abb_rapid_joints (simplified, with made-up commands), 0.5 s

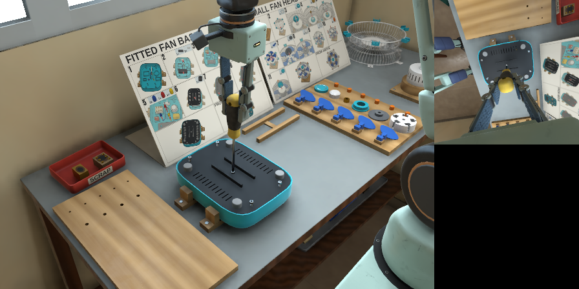R joints 20 20 11 107 -5 54 -99, 475 -92 1016, 0 0 -100, 100 3 0, 31. Torso joints 372. Base. Camera -25 461 1469, 57 -57 -59, -71 -70 -1
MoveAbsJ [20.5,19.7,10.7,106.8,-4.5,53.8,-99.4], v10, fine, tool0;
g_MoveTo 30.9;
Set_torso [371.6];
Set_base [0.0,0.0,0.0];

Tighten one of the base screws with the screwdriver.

MoveAbsJ [14.7,19.3,4.1,107.4,-1.9,53.4,-64.2], v60, fine, tool0;
g_MoveTo 22.1;
Set_base [0.0,0.1,0.0];
